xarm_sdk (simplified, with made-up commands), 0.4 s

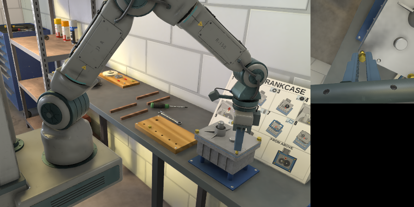R 424 -359 156, 0 0 -100, 85 52 0, 11. Base. Camera -214 -694 582, 61 68 -40, 75 -66 2
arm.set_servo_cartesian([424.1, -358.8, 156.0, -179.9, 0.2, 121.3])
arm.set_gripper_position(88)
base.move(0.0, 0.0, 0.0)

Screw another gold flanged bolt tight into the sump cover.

arm.set_servo_cartesian([424.1, -359.2, 143.7, -179.9, 0.3, 121.3])
arm.set_gripper_position(58)
